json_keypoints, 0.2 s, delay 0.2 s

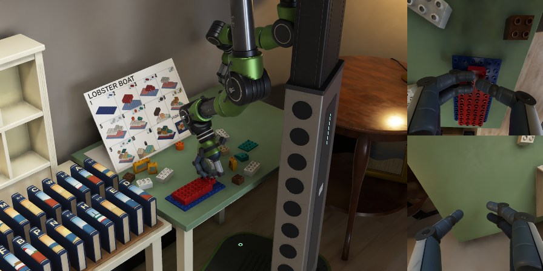R 309 -365 876, 0 0 -100, 54 84 0, 42, tips 0 -30 146, 12 29 147, -12 29 147. L 171 152 772, 0 1 -100, -94 33 1, 1, tips 0 9 126, 12 -9 129, -12 -10 129. Base. Camera -534 1718 1967, 36 -78 -51, -91 -42 1
{"right": {"points": [308.6, -365.0, 995.7, 291.9, -391.0, 875.8, 325.2, -339.2, 875.7], "thumb": [0.0, -30.0, 145.6], "index": [11.5, 28.6, 146.8], "middle": [-11.5, 28.6, 146.8]}, "left": {"points": [171.8, 151.4, 891.7, 161.3, 155.5, 771.8, 181.0, 148.5, 771.7], "thumb": [0.0, 8.9, 126.5], "index": [11.5, -8.5, 128.8], "middle": [-11.5, -9.8, 128.8]}, "base": [0.0, 0.0, 0.000]}

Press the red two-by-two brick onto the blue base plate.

{"right": {"points": [308.6, -365.2, 995.7, 291.8, -391.3, 875.7, 325.4, -339.1, 875.7], "thumb": [0.0, -29.8, 144.9], "index": [11.5, 28.8, 147.3], "middle": [-11.5, 28.8, 147.3]}, "left": {"points": [171.5, 151.6, 916.4, 149.4, 159.9, 796.6, 192.4, 144.6, 796.3], "thumb": [0.0, 21.6, 129.6], "index": [11.5, -20.9, 130.9], "middle": [-11.5, -21.1, 130.9]}, "base": [0.1, 0.0, 0.000]}
